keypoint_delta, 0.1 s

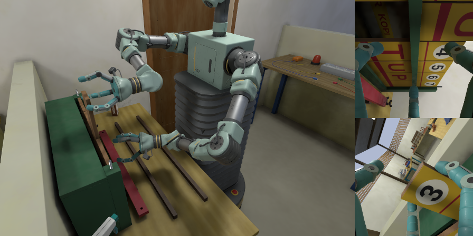R -300 320 625, -86 0 -51, 1 100 -1, 86, tips 0 -59 147, 43 21 149, -41 20 148. L -252 589 685, -99 0 -17, 8 -87 -49, 102, tips 0 59 146, 51 -30 147, -51 -30 147. Base. Camera 764, 0 55 84, 100 0 0

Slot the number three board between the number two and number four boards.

R499530499497526498504496503t500499500i485496498m516495498 L500500500501496498500504503t500500500i500500500m500500500 B500500500
